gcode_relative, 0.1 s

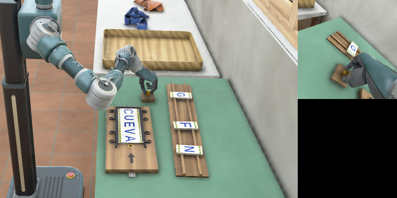R 510 -58 43, 2 -1 -100, 100 3 2, 5, tips 15 33 125, 15 64 126, 6 43 74, -10 40 66, -21 39 60. Base. Camera 312 -1788 1029, 10 86 -51, 99 -8 6

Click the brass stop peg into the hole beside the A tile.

G91 G1 X-0.3 Y-0.2 Z7.5 A0.0 B0.0 C0.0 S0.0
M100 (thumb) 0.5 6.2 -3.0
M100 (index) 1.1 -6.2 -2.6
M100 (middle) 0.0 0.0 -1.0
M100 (ring) 0.0 0.0 -1.0
M100 (little) 0.5 0.0 -1.0
